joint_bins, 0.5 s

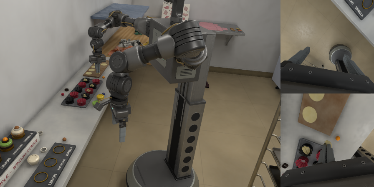R joints 92 69 -108 114 -75 -6 35, 407 -457 920, 0 0 -100, -98 -17 0, 2. L joints -46 132 29 109 -58 18 140, 474 441 1046, 0 0 -100, 0 -100 0, 110. Torso joints 786. Base. Camera 673 1217 1644, -30 -83 -47, -95 31 6

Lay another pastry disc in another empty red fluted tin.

125 95 123 128 135 125 160 10 127 128 128 129 129 127 129 255 130 128 128 128
